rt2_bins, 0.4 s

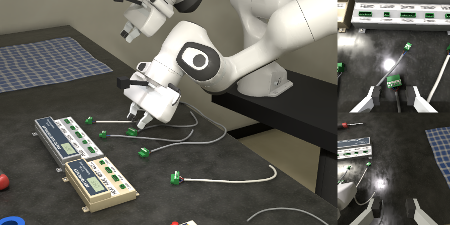R 623 -380 198, 66 -25 -71, -36 -93 0, 36. L 747 -181 40, 61 -11 -78, -17 -99 0, 36. Camera 1434 773 598, -58 -70 -42, -76 65 -2

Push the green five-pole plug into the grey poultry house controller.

0 128 128 128 128 128 128 141 139 126 115 128 129 128 141
